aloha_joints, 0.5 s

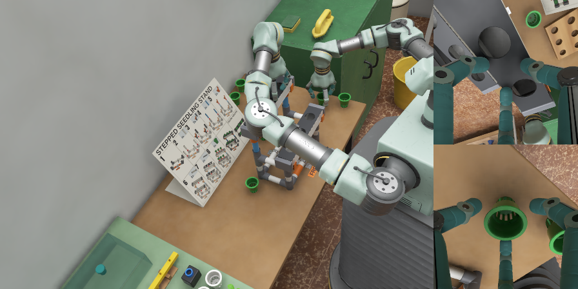R joints 81 41 -96 81 -123 92 -4, 556 -278 44, 0 0 -100, -95 -32 0, 66, tips 0 -41 146, 35 21 147, -35 20 146. L joints 102 8 -79 69 -133 134 25, 549 13 323, 1 0 -100, 98 20 1, 44, tips 0 29 147, 27 -16 146, -25 -14 146. Torso joints 332. Base. Camera -194 786 1329, 56 -36 -75, -70 -68 -20
[1.786, 0.141, -1.380, 1.201, -2.319, 2.333, 0.433, 0.31, 0.000, 0.029, 0.147, 0.027, -0.016, 0.146, -0.025, -0.014, 0.146, 1.413, 0.712, -1.677, 1.416, -2.140, 1.607, -0.078, 0.46, 0.000, -0.041, 0.146, 0.035, 0.021, 0.147, -0.035, 0.020, 0.146, 0.332, 0.000, 0.000, 0.000]

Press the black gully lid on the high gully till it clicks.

[1.795, 0.135, -1.391, 1.176, -2.305, 2.336, 0.415, 0.28, 0.000, 0.028, 0.146, 0.025, -0.015, 0.147, -0.023, -0.014, 0.146, 1.413, 0.710, -1.678, 1.411, -2.138, 1.608, -0.082, 0.46, 0.000, -0.041, 0.146, 0.035, 0.021, 0.147, -0.035, 0.020, 0.146, 0.331, 0.000, 0.000, 0.000]
